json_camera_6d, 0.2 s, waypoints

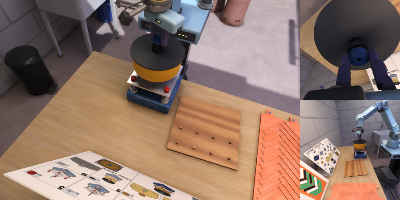R 15 -183 566, -3 58 82, 72 58 -39, 29. Base. Camera 605, 3 -58 -82
{"arm": {"position": [0.015, -0.183, 0.566], "rotation": [0.697, -0.573, 0.432, 0.716, 0.582, -0.385], "gripper": 0.029}, "base": [0.000, 0.000, 0.000]}

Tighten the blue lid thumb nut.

{"arm": {"position": [0.017, -0.185, 0.568], "rotation": [0.845, -0.421, 0.329, 0.534, 0.699, -0.475], "gripper": 0.000}, "base": [0.000, 0.000, 0.000]}
